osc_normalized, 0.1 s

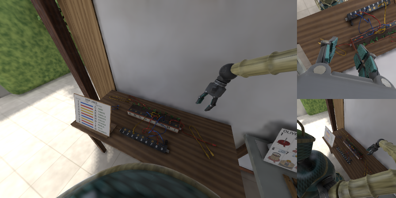R 693 -124 401, -24 21 -95, 64 77 1, 60. Base. Head 23 42. Camera 127 32 863, 69 29 -66, 39 -92 0

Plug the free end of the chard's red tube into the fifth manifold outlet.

[-0.011, -0.153, -0.001, 0.037, 0.068, 0.184, -0.07, 0.000, 0.000, 0.000, 0.000, 0.000]
